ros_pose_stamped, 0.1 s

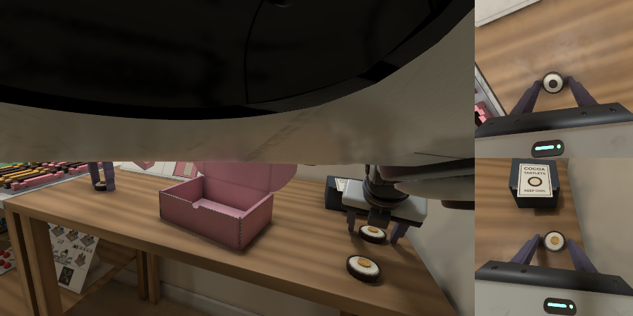R 759 -396 20, 65 2 -76, 2 -100 0, 74. L 557 370 16, 7 0 -100, 3 -100 0, 74. Base. Camera 181 -379 301, 83 51 -24, 53 -84 4
right_pose: {position: {x: 0.7593, y: -0.3957, z: 0.0201}, orientation: {x: -0.939, y: -0.011, z: -0.345, w: 0.004}}
right_gripper: {position: 0.0742}
left_pose: {position: {x: 0.5573, y: 0.3703, z: 0.0164}, orientation: {x: -0.999, y: -0.012, z: -0.033, w: 0.002}}
left_gripper: {position: 0.0741}
base: {forward: 0.0000, left: 0.0000, turn_left: 0.000}

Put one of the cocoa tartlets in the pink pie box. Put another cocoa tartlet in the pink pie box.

right_pose: {position: {x: 0.7597, y: -0.3965, z: 0.0200}, orientation: {x: -0.939, y: -0.011, z: -0.344, w: 0.004}}
right_gripper: {position: 0.0532}
left_pose: {position: {x: 0.5573, y: 0.3704, z: 0.0166}, orientation: {x: -0.999, y: -0.013, z: -0.033, w: 0.001}}
left_gripper: {position: 0.0531}
